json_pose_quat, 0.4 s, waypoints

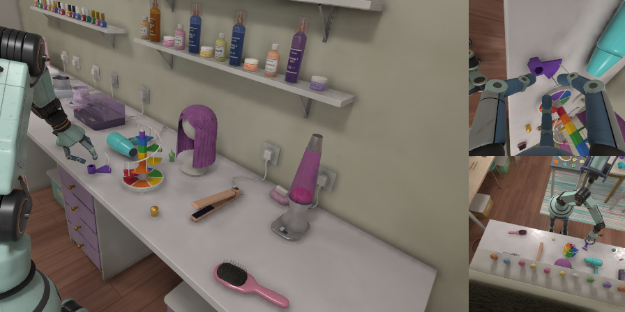R 392 300 77, 43 -21 -88, 79 -37 48, 40, tips 0 -29 146, 24 14 146, -24 14 146. Base. Camera -224 -682 693, 78 43 -46, 53 -84 12
{"arm": {"position": [0.392, 0.300, 0.077], "rotation": [0.211, 0.817, 0.520, 0.132], "gripper": 0.040, "thumb": [0.000, -0.029, 0.146], "index": [0.024, 0.014, 0.146], "middle": [-0.024, 0.014, 0.146]}, "base": [0.000, 0.000, 0.000]}

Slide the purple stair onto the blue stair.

{"arm": {"position": [0.392, 0.303, 0.031], "gripper": 0.034, "thumb": [0.000, -0.025, 0.146], "index": [0.022, 0.013, 0.146], "middle": [-0.022, 0.013, 0.147]}}
